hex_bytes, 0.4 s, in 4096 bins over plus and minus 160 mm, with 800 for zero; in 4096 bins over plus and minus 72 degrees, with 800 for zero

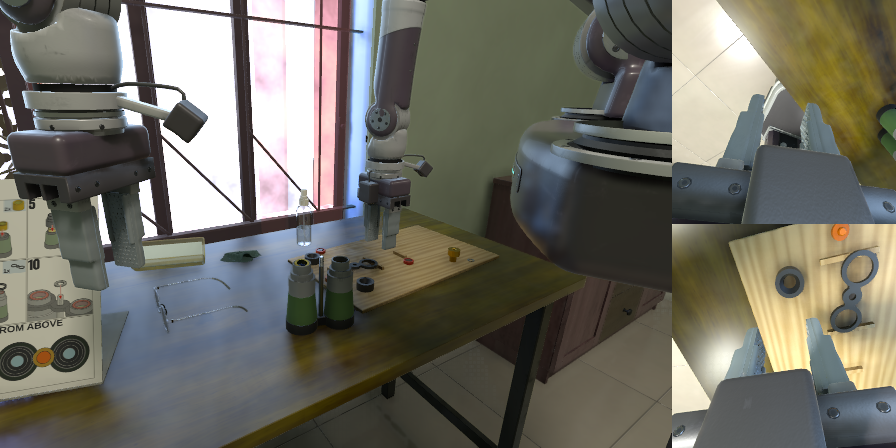R 92 267 690, 0 100 -1, -57 1 82, 40. L -205 157 323, 0 100 0, 23 0 97, 36. Base. Camera 382, 1 33 94, 100 -3 0

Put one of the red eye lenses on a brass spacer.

48393398F8087FF6459247FE8047FE8008008009D9800800800
